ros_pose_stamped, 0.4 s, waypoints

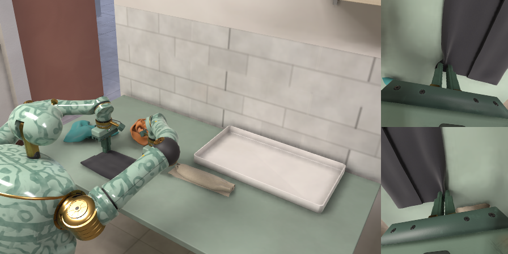R 628 -111 15, -8 1 -100, 100 0 -8, 5. L 620 156 16, 0 1 -100, -100 0 0, 10. Base. Camera -374 -944 972, 72 48 -50, 56 -83 2
right_pose: {position: {x: 0.6284, y: -0.1106, z: 0.0149}, orientation: {x: -0.706, y: -0.707, z: 0.024, w: 0.030}}
right_gripper: {position: 0.0045}
left_pose: {position: {x: 0.6198, y: 0.1562, z: 0.0158}, orientation: {x: -0.708, y: 0.707, z: 0.002, w: 0.003}}
left_gripper: {position: 0.0104}
base: {forward: 0.0000, left: 0.0000, turn_left: 0.000}

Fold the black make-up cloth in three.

right_pose: {position: {x: 0.6280, y: -0.1105, z: 0.0122}, orientation: {x: -0.706, y: -0.708, z: 0.026, w: 0.030}}
right_gripper: {position: 0.0040}
left_pose: {position: {x: 0.6232, y: 0.1569, z: 0.0136}, orientation: {x: -0.709, y: 0.705, z: 0.007, w: 0.000}}
left_gripper: {position: 0.0174}
